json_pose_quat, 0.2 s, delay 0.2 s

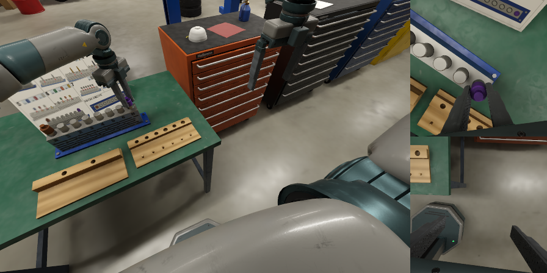R 454 -397 287, 0 0 -100, 0 -100 0, 128. L 734 79 133, 0 0 -100, 77 -64 0, 29. Base. Camera 124 -30 582, 55 -23 -80, -39 -92 0
{"right": {"position": [0.454, -0.397, 0.287], "rotation": [0.001, -1.000, 0.000, 0.001], "gripper": 0.128}, "left": {"position": [0.734, 0.079, 0.133], "rotation": [0.001, -0.906, -0.424, 0.000], "gripper": 0.029}, "base": [0.000, 0.000, 0.000]}

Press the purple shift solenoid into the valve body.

{"right": {"position": [0.453, -0.397, 0.287]}, "left": {"position": [0.733, 0.079, 0.113], "rotation": [0.001, -0.906, -0.424, -0.001], "gripper": 0.000}}
